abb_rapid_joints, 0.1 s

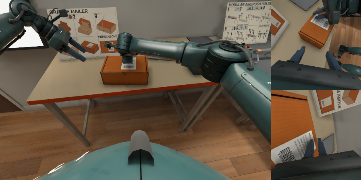R joints 89 0 -94 65 -137 67 -15, 664 57 111, 76 2 -64, 64 3 76, 14. L joints 78 53 -60 78 -73 82 -47, 565 256 168, 20 -59 -78, -95 -32 0, 71. Torso joints 350. Base. Head 2 47. Camera 109 3 427, 68 2 -73, 3 -100 0
T_ROB_R: MoveAbsJ [88.8,0.1,-94.1,65.0,-137.4,67.3,-15.0], vmax, fine, tool0;
T_ROB_R: g_MoveTo 14.0;
T_ROB_L: MoveAbsJ [78.2,52.6,-60.5,77.9,-73.2,82.0,-47.4], vmax, fine, tool0;
T_ROB_L: g_MoveTo 70.6;
Set_torso [349.6];
Set_base [0.0,0.0,0.0];
Set_head [1.9,46.9];

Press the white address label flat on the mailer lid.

T_ROB_R: MoveAbsJ [89.5,2.9,-94.3,74.3,-138.3,72.0,-10.5], vmax, fine, tool0;
T_ROB_L: MoveAbsJ [78.3,52.6,-60.5,77.8,-73.2,82.0,-47.4], vmax, fine, tool0;
Set_base [-0.2,0.0,0.0];
